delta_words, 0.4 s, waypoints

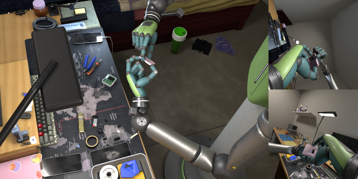R 99 820 683, -4 69 -72, -45 -66 -61, 28, tips 15 18 124, 15 76 125, 6 44 64, -10 41 57, -21 41 52. L 102 822 671, 51 -57 65, 78 0 -62, 31, tips 15 -16 108, 16 -78 109, 7 -45 63, -10 -43 56, -22 -42 51. Camera 1144, 6 83 55, 100 -7 0

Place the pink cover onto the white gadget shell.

R right 0 close 15t501513498i501486498m500501499r500500499l500501499 L right 0 open 5t500504504i500496505m500501503r500501502l501501502
